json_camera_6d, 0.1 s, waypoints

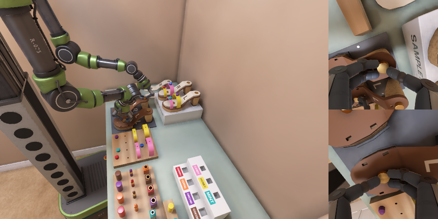R -254 72 980, -6 76 65, 100 7 0, 13, tips 0 -14 126, 12 16 130, -12 16 131. L -136 -75 1078, -3 76 65, 99 13 -10, 13, tips 0 14 127, 12 -16 130, -12 -14 130. Base. Camera 1539, 5 -76 -64
{"right": {"position": [-0.254, 0.072, 0.980], "rotation": [0.049, -0.644, 0.764, 0.997, 0.074, -0.001], "gripper": 0.013, "thumb": [0.000, -0.014, 0.126], "index": [0.012, 0.016, 0.130], "middle": [-0.012, 0.016, 0.131]}, "left": {"position": [-0.136, -0.075, 1.078], "rotation": [0.156, -0.635, 0.757, 0.987, 0.126, -0.098], "gripper": 0.013, "thumb": [0.000, 0.014, 0.127], "index": [0.012, -0.016, 0.130], "middle": [-0.012, -0.014, 0.130]}, "base": [0.000, 0.000, 0.000]}

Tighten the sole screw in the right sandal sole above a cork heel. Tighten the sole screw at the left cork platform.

{"right": {"position": [-0.254, 0.074, 0.981], "rotation": [0.064, -0.641, 0.765, 0.996, 0.083, -0.013], "gripper": 0.001, "thumb": [0.000, 0.004, 0.116], "index": [0.012, -0.004, 0.116], "middle": [-0.012, -0.004, 0.117]}, "left": {"position": [-0.136, -0.072, 1.081], "rotation": [0.359, -0.595, 0.719, 0.932, 0.264, -0.247], "gripper": 0.000, "thumb": [0.000, -0.004, 0.116], "index": [0.012, 0.005, 0.116], "middle": [-0.012, 0.003, 0.118]}, "base": [0.000, 0.000, 0.000]}
